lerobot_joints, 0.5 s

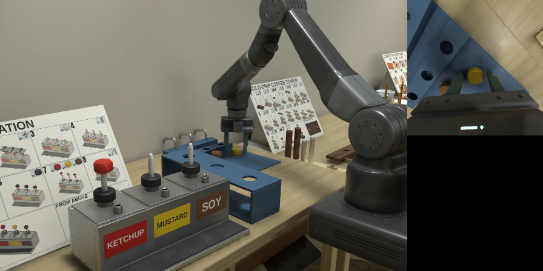R joints 10 58 70 0 52 34, 633 -170 22, 0 0 -100, -69 -72 0, 55. Torso joints 438. Base. Camera -300 997 503, 66 -70 -28, -73 -69 1
{"j1.pos": 10.3, "j2.pos": 58.2, "j3.pos": 69.7, "j4.pos": 0.0, "j5.pos": 52.0, "j6.pos": 33.6, "grip.pos": 50, "t1.pos": 438.3, "forward.pos": 0.0, "left.pos": 0.0, "turn_left.pos": 0.0}

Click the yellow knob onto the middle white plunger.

{"j1.pos": 10.3, "j2.pos": 58.3, "j3.pos": 69.5, "j4.pos": 0.1, "j5.pos": 52.3, "j6.pos": 33.5, "grip.pos": 0, "t1.pos": 438.3, "forward.pos": 0.0, "left.pos": 0.0, "turn_left.pos": 0.0}
